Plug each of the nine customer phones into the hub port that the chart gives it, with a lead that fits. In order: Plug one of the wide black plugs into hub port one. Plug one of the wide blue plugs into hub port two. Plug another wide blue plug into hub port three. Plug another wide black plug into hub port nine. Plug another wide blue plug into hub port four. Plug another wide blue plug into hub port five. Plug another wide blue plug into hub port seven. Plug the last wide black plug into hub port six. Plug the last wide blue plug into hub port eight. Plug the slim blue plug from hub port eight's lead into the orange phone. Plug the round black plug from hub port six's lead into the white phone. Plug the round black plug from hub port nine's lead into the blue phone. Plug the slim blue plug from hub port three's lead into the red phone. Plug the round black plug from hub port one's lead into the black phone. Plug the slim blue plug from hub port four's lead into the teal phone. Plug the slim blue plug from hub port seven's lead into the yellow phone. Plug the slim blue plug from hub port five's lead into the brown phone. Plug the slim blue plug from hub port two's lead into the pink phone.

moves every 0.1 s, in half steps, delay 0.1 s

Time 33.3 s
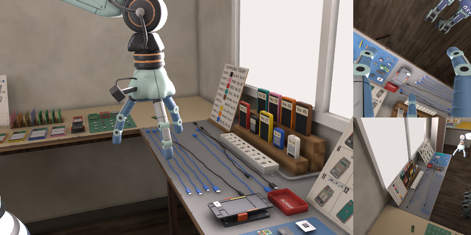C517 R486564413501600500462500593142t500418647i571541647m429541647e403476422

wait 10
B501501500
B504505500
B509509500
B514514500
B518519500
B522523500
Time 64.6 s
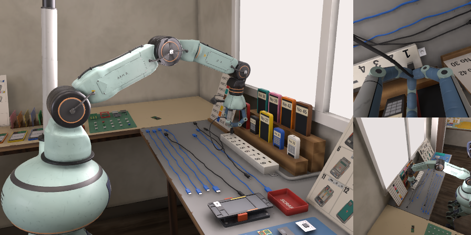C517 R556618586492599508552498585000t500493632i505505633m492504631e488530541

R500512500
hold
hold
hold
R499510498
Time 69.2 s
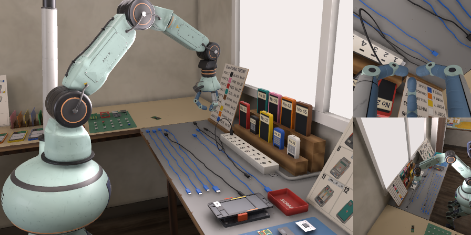C517 R531598588501600508462493592017t500483633i515508632m486508633e466498536

R478520528505464497500
R481526524506462499500
R484532520506464499500
R483534518506464499500
R483534518507462496500
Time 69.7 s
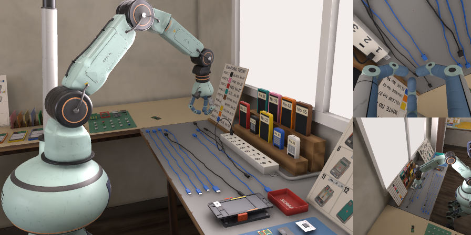C517 R525604595501599513432491573017t500483633i515508632m486508633e465499539

R484534520508464498500
R484536520506464499500
R485534519506464499500
R484536517508464498500
R486538517505468497500
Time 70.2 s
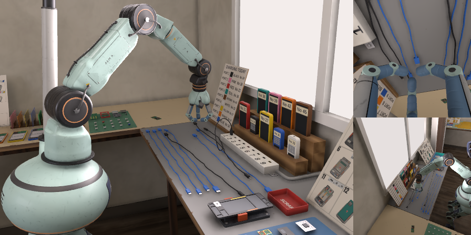C517 R520614601497598519411489544017t500483633i515508632m486508633e468503542

R489542513504472498500
R491538509504482500500
R496530505
R498514501502498499500
R500504500
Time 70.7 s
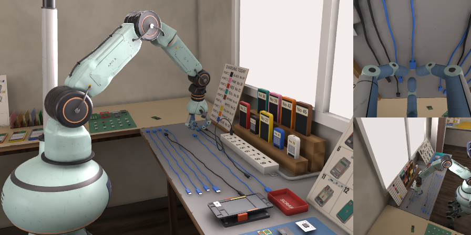C517 R517624604494597521404489524017t500483633i515508632m486508633e470508546

hold
hold
R499516503
R497534504
R499542503
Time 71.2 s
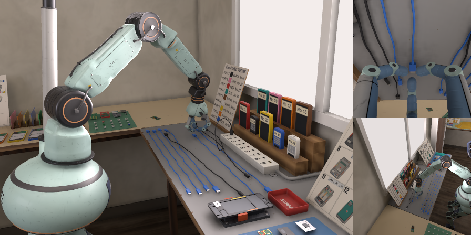C517 R517627604494597522403489523017t500483633i515508632m486508633e471509546

R498538501
R500528500
R500516500
hold
R499510498
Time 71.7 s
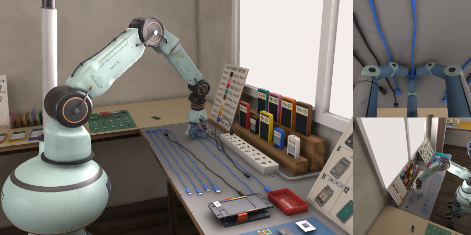C517 R517634604494597522403489523017t500483633i515508632m486508630e473513548

Rm499501503
hold
Rt500505500i496498500m502499503
R499510498
R499512498t500505500i496498500
Rt500504500i496498500
Rt500504500i500501500
